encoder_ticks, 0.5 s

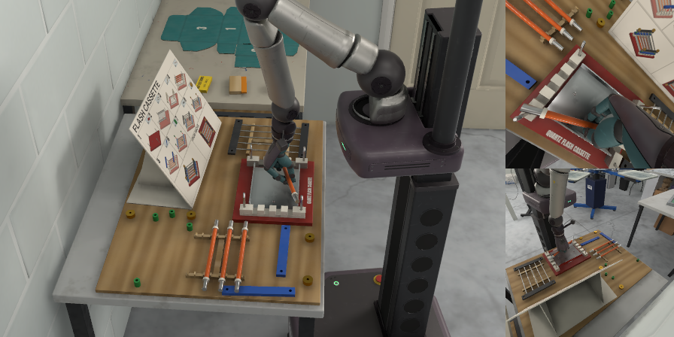R joints 12 58 -14 132 -43 -18 33, 262 -91 61, -54 9 -84, 83 -15 -55, 0, tips 15 42 123, 23 50 125, 6 49 124, -10 43 56, -22 42 51. Torso joints 797. Base. Camera 482 1424 1345, -6 -77 -63, -100 9 -1
2181,2714,1891,3546,1560,1842,2427,0,15,42,123,23,50,125,6,49,124,-10,43,56,-22,42,51,797,0,0,2048

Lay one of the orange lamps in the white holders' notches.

2172,2749,1886,3528,1577,1824,2421,0,16,51,120,22,45,123,6,45,122,-10,42,56,-21,41,52,797,0,0,2048
